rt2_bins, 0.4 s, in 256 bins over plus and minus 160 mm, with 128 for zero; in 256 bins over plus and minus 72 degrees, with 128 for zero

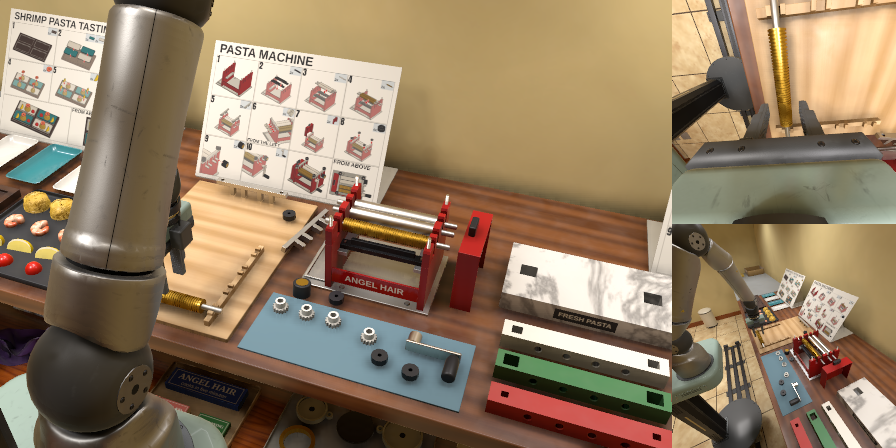R 386 160 75, 0 0 -100, 100 1 0, 42. Base. Camera -286 -372 777, 76 28 -59, 35 -94 2

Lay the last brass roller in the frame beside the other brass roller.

0 128 144 104 128 128 128 157 128 128 128
